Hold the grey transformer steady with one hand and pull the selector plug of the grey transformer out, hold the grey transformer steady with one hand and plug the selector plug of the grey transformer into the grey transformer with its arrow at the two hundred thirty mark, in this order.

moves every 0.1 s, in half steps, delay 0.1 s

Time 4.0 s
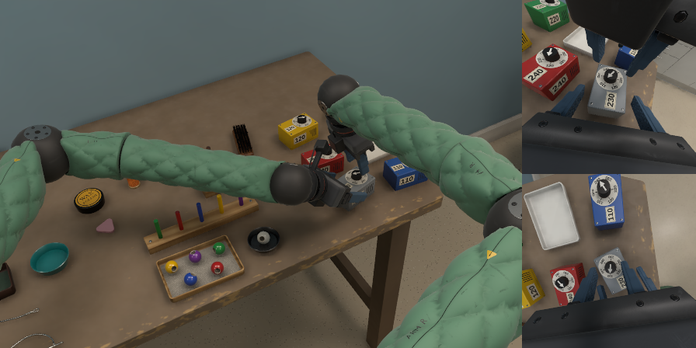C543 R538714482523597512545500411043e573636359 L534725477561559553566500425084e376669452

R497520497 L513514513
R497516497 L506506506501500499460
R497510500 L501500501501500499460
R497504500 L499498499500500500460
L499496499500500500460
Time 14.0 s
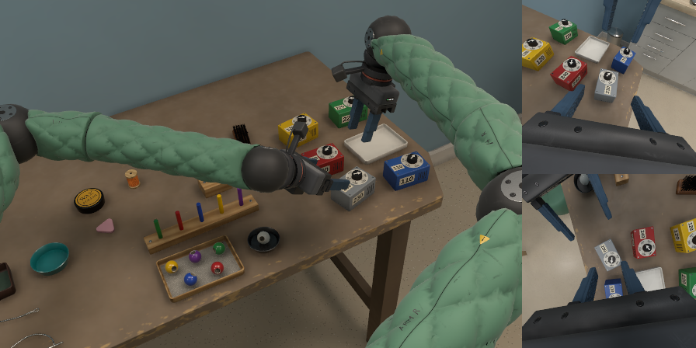C543 R537688480478597489456500590042e569627360 L521702465561559554566500425084e363655453

hold
hold
hold
hold
hold
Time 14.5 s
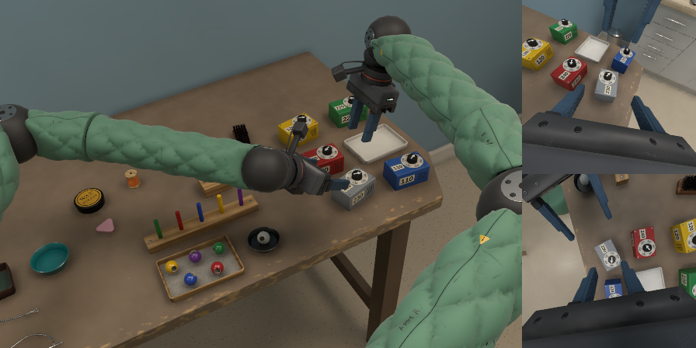C543 R537688480478597489456500590042e569627360 L521702465561559554566500425084e363655453

hold
hold
hold
hold
hold
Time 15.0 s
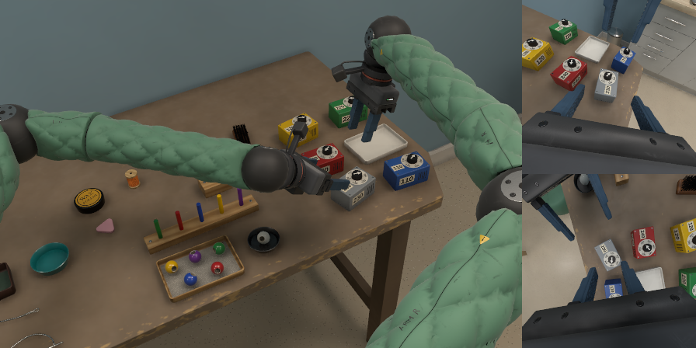C543 R537688480478597489456500590042e569627360 L521702465561559554566500425084e363655453

done
